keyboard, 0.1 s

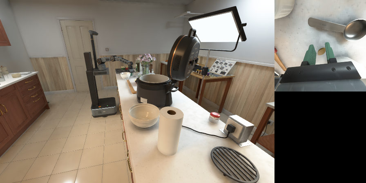R -118 515 1927, 0 100 0, 43 0 -90, 30. Base. Camera 545, 0 40 92, 100 1 0

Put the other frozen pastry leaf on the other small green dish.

> a2 f1 q2
